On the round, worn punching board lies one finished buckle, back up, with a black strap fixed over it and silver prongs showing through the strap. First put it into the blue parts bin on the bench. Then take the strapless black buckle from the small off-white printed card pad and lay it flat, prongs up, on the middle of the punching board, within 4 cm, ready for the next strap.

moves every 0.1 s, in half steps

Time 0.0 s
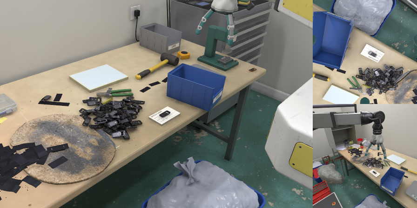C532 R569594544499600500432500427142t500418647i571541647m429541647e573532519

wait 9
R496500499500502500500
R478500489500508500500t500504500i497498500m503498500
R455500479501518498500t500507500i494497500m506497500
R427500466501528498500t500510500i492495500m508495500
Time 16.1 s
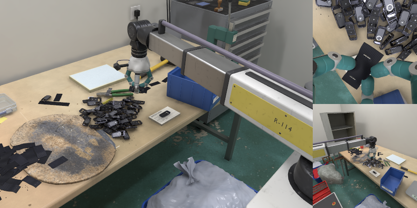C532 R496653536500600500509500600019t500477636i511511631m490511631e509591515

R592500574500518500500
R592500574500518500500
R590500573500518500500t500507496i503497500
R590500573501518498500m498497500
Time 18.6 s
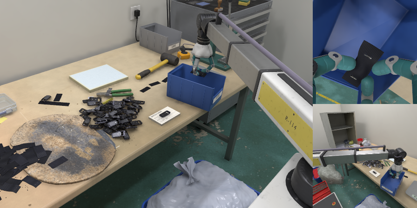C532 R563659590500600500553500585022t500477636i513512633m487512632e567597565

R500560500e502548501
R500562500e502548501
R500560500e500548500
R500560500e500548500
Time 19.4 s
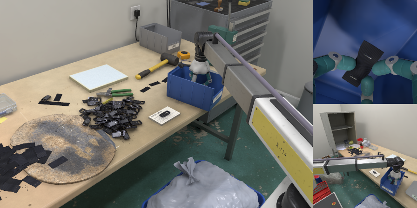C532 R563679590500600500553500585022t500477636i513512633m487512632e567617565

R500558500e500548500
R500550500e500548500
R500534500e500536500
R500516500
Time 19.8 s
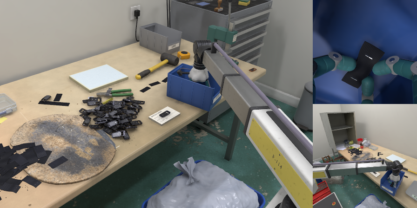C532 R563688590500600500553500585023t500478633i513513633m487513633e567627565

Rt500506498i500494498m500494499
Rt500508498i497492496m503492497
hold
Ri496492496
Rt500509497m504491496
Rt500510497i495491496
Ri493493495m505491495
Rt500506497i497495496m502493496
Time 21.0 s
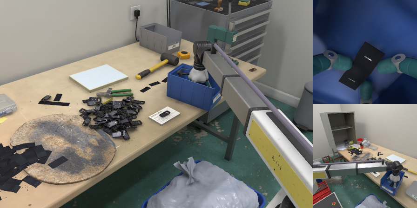C532 R563688590500600500553500585040t500471633i522516632m477515632e567627565

Rt500495500i508500501m493502501
Rt500499499i502499500m498500500
Rt500502499m501500500
hold
Rt500501500i499500500m501500500
hold
R500498500
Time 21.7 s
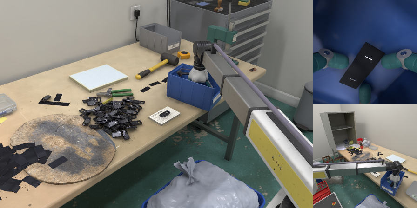C532 R563688590500600500553500585049t500468633i528516632m472516632e567627565

R500490500e502490501
R500476500e502476501
R500460500e502462501
R500446500e502454501
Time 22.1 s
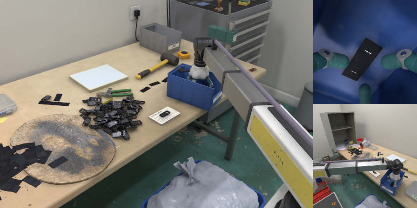C532 R563683590500600500553500585048t500468633i528516632m472516632e567623565

R500436500e502452501
R500438500e502452501
R500440500e500452500
R500440500e500452500
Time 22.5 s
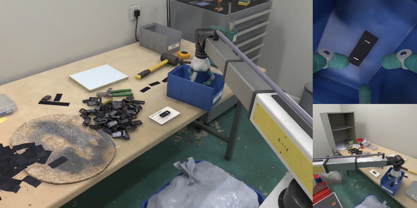C532 R563673590500600500553500585048t500468633i528516632m472516632e567612565

R500440500e502452501
R500438500e502452501
R500438500e502452501
R500440500e500452500
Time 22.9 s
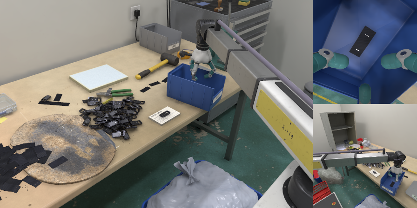C532 R563663590500600500553500585048t500468633i528516632m472516632e567602565

R500444500e500452500
R500454500e500454500
R500472500e502472501
hold
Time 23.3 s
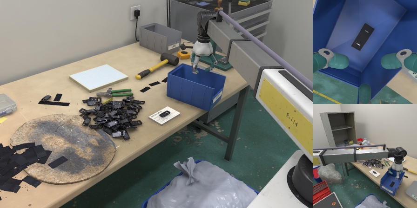C532 R563655590500600500553500585048t500468633i528516632m472516632e567594565

hold
R491500489500492500500
R481500479500482500500
R469500465500472500500
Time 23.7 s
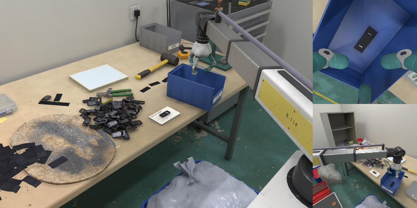C532 R561655587500600500546500589048t500468633i528516632m472516632e565594563

R464500459500466500500
R460498455499462502500
R458498453499460502500
R458500453500460500500
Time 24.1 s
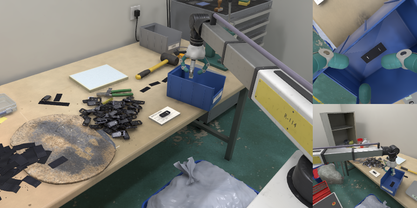C532 R553655578500600500521500598048t500468633i528516632m472516632e559594554

R460500455500460500500
R460500455500460500500
R460500455500462500500
R460500452500462500500
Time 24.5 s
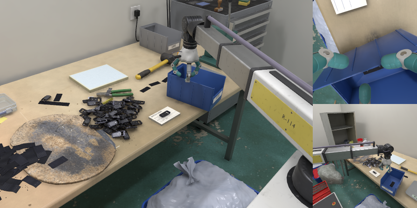C532 R545655569500600501494499600048t500468633i528516632m472516632e552594545

R458500453500460500500
R460500455498460499500
R460500455498462499500
R460500455499462502500
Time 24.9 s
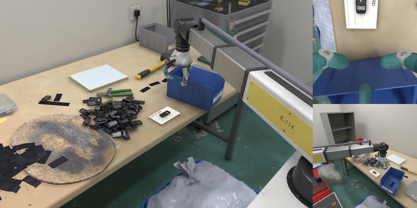C532 R536655559501600500467500594048t500468633i528516632m472516632e545594536

R460500455499460502500
R460500455500460500500
R460500455500462500500
R458500453500462500500
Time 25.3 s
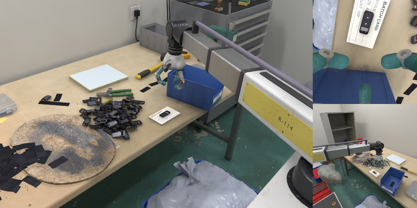C532 R528655550500600500443500582048t500468633i528516632m472516632e538594528

R461500456500462500500
R468500464500468500500
R478500473499476502500
R486500485
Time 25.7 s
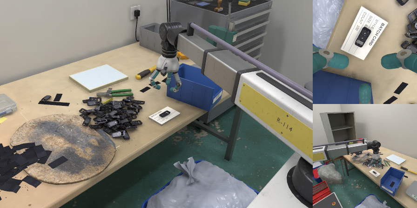C532 R522655543500600500427500568048t500468633i528516632m472516632e533594521

R494500495500496500500
hold
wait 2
R501504498
R501514498e502514501
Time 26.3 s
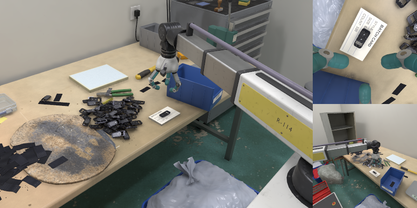C532 R522655543500600500427500568048t500468633i528516632m472516632e532594520

R500528500e500528503
R499542502e500540503
R500554500e500546503
R500562500e500548503
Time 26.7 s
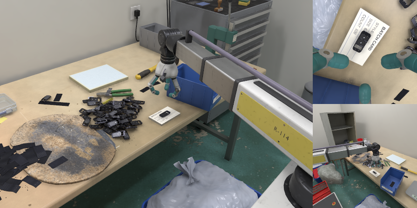C532 R522663543500600500427500568048t500468633i528516632m472516632e532601520

R500560500e500548503
R500562500e500548503
R500562500e500548503
R500562500e500548503
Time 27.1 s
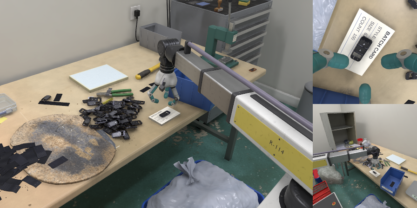C532 R522673543500600500427500568048t500468633i528516632m472516632e532611520

R500560500e500548503
R500562500e500548503
R500560500e500548503
R500554500e499548502
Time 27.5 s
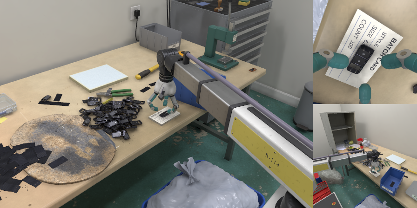C532 R522683543500600500427500568048t500468633i528516632m472516632e532621520

R500542500e499542502
R500524500e499524502
hold
hold
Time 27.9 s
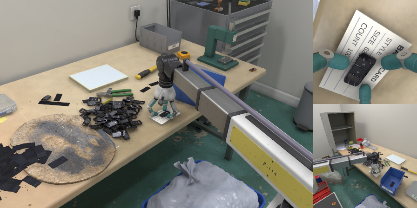C532 R522688543500600500427500568047t500469631i528516631m472516631e532627520

Ri499499502m501499502
Rt500503501i496497501m504497501
Rt500507501i493496501m507496501
Rt500510501i491495501m509494501
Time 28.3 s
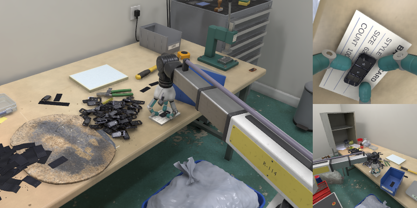C532 R522688543500600500427500568037t500473632i523513631m477514631e532627520

Rt500509501i491495501m509495501
Rt500499501i501500501m499500501
Rt500500499i500499499m500499499
Rt500502498i498498497m502498497
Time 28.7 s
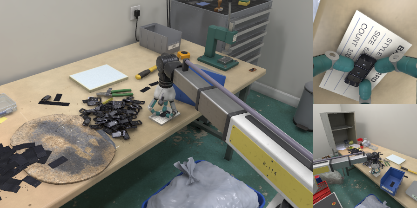C532 R522688543500600500427500568031t500475631i519512631m480512631e532627520

Ri497497498m503498498
Rt500505499i495496498m505496498
hold
Rt500506499
hold
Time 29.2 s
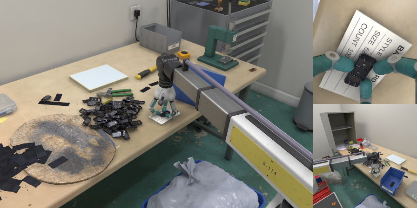C532 R522688543500600500427500568027t500476631i517512630m483512630e532627520

hold
R499498502
R499486502e500486503
R499468502e502468501
R500452500e502456501
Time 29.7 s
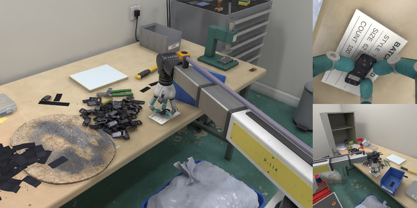C532 R522684543500600500427500568026t500476632i516512630m484512630e532624520

R500444500e502452501
R500442500e502452501
R501448498e502452501
R501460498e502460501
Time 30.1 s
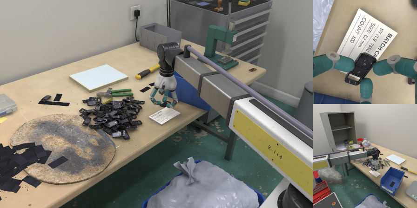C532 R522674543500600500427500568026t500476632i516512630m484512630e532614520

hold
hold
R499502502
hold
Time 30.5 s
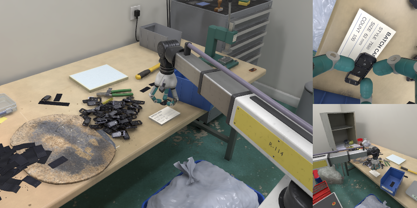C532 R522673543500600500427500568026t500476632i516512630m484512630e532611520

hold
R497500497
R479498487
R457500473
R430500458
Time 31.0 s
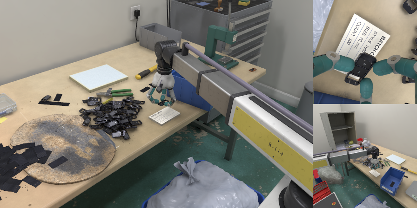C532 R518673541500600500427500568026t500476632i516512630m484512630e529611518

R413500448
R404498446
R402500445
R402500445
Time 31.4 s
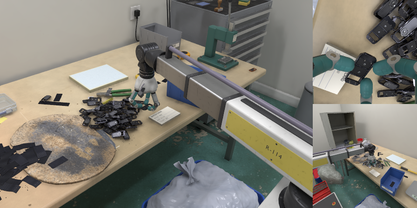C532 R499673530500600501427500568026t500476632i516512630m484512630e512611509

R402500442
R404500443
R404500443
R402500445
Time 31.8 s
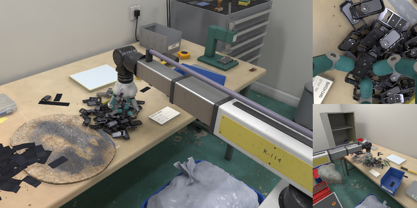C532 R480673519500600501427500568026t500476632i516512630m484512630e495611499

R402498445
R402498445
R404500443
R404500443
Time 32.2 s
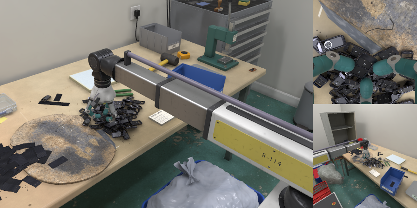C532 R460673508500600500427500568026t500476632i516512630m484512630e478611490

R404500443
R402500445
R402500445
R402500445
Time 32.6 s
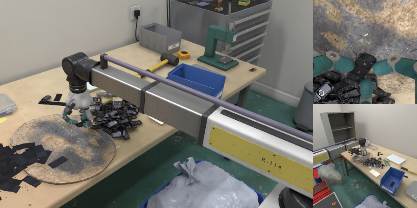C532 R440673496500600500427500568026t500476632i516512630m484512630e460611480

R407500446
R421500453
R442500466
R470498482
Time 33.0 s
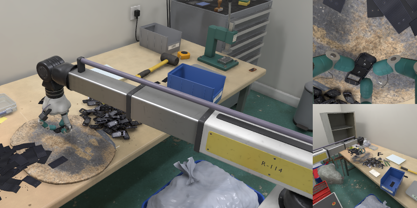C532 R424673487501600500427500568026t500476632i516512630m484512630e445611473

hold
R500500500
hold
hold
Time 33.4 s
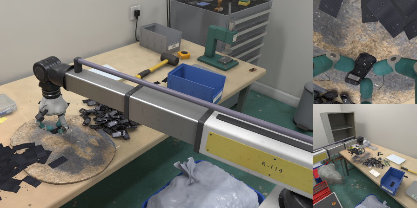C532 R423673486500600500427500568026t500476632i516512630m484512630e443611472

R500504500
R500516500e502518501
R500536500e502532501
R500550500e502546501
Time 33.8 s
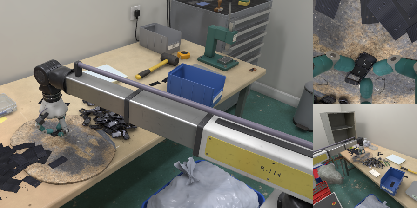C532 R423677486500600500427500568026t500476632i516512630m484512630e443614472

R502558501e502550501
R502556501e502548501
R500546500e500548500
R500530500e500530500
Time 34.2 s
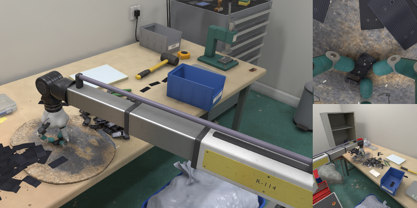C532 R423687486500600500427500568026t500476632i516512630m484512630e444625472

hold
hold
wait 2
Rt500505498
Rt500502499i502499500m498499500
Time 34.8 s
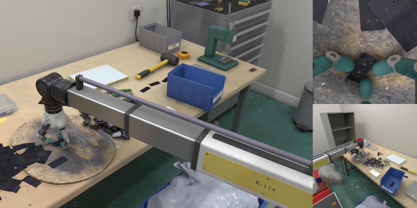C532 R423688486500600500427500568026t500476632i515512630m484512630e444626472

Rt500496501i508502502m492502502
Rt500492502i512504503m488504503
Rt500492502i511504502m489504502
Rt500496500i506503501m494503501
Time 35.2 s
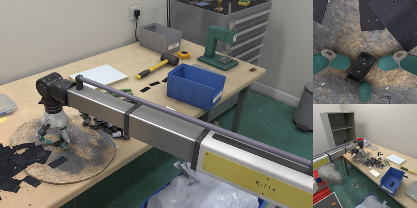C532 R423687486500600500427500568043t500470633i525515632m474515633e444626472

Rt500498499
hold
hold
hold
R500492500e500492500
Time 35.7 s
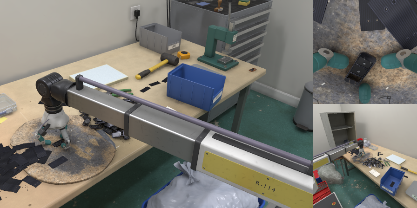C532 R423687486500600500427500568048t500468632i528516633m472516633e444626472

R500476500e500476500
R500458500e500460500
R500446500e500452500
R500436500e500452500
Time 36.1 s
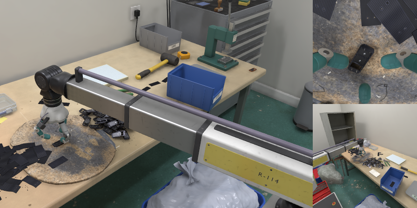C532 R423679486500600500427500568048t500468632i528516633m472516633e444619472

R500438500e500452500
R500440500e500452500
R500438500e500452500
R500438500e500452500
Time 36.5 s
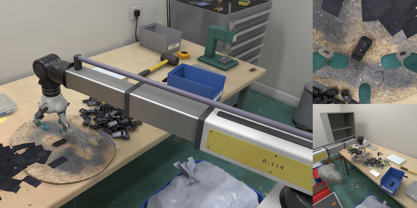C532 R423669486500600500427500568048t500468632i528516633m472516633e444609472

R500438500e500452500
R500444500e500452500
R500458500e500458500
R500476500
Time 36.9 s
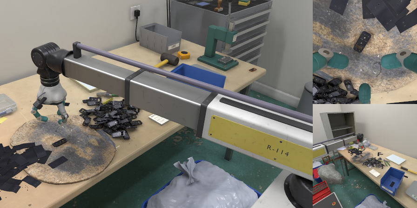C532 R423660486500600500427500568048t500468632i528516633m472516633e444600472

R500494500
hold
hold
hold
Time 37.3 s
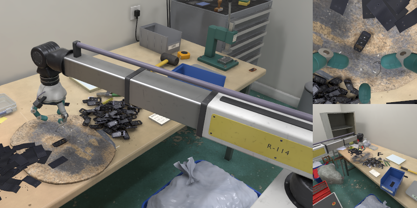C532 R423660486500600500427500568048t500468632i528516633m472516633e444599472

hold
hold
hold
hold
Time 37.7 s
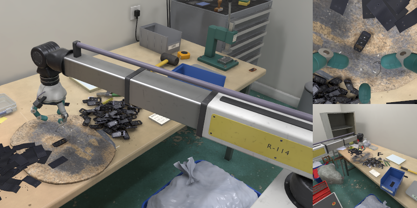C532 R423660486500600500427500568048t500468632i528516633m472516633e444599472

hold
hold
hold
hold
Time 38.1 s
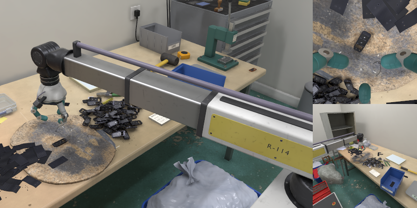C532 R423660486500600500427500568048t500468632i528516633m472516633e444599472

done
